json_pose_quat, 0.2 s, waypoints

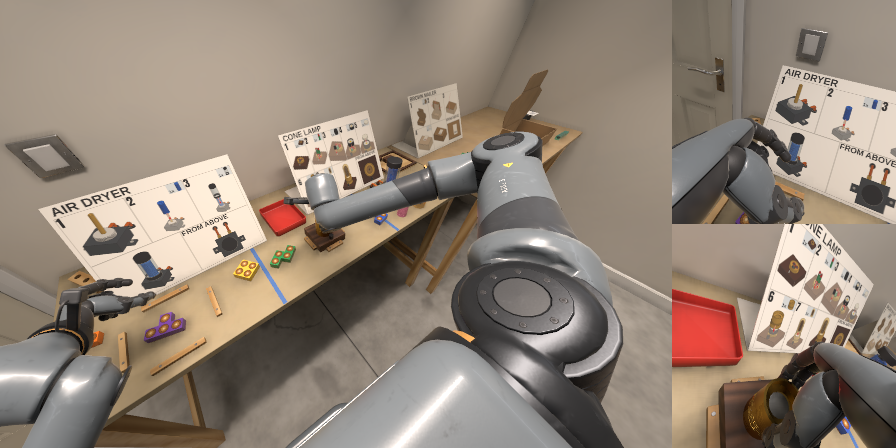R 588 -307 85, 1 0 -100, 77 -63 1, 51, tips 16 11 124, 26 78 125, 6 77 124, -14 43 56. L 537 177 170, 46 -56 -69, -77 -63 -1, 29, tips 16 -15 123, 26 -77 125, 6 -44 74, -13 -40 66. Base. Head -33 45. Camera 118 -45 595, 59 -39 -71, -55 -84 0
{"right": {"position": [0.588, -0.307, 0.085], "rotation": [0.004, 0.904, 0.428, 0.004], "gripper": 0.051, "thumb": [0.016, 0.011, 0.124], "index": [0.026, 0.078, 0.125], "middle": [0.006, 0.077, 0.124], "ring": [-0.014, 0.043, 0.056]}, "left": {"position": [0.537, 0.177, 0.170], "rotation": [0.166, 0.830, -0.394, 0.358], "gripper": 0.029, "thumb": [0.016, -0.015, 0.123], "index": [0.026, -0.077, 0.125], "middle": [0.006, -0.044, 0.074], "ring": [-0.013, -0.040, 0.066]}, "base": [0.000, 0.000, 0.000], "head": [-0.581, 0.783]}

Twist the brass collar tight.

{"right": {"position": [0.589, -0.305, 0.084], "rotation": [0.004, 0.906, 0.423, 0.005], "gripper": 0.035, "thumb": [0.025, 0.039, 0.119], "index": [0.025, 0.065, 0.123], "middle": [0.006, 0.064, 0.121], "ring": [-0.013, 0.043, 0.056]}, "left": {"ring": [-0.013, -0.041, 0.066]}, "head": [-0.578, 0.783]}
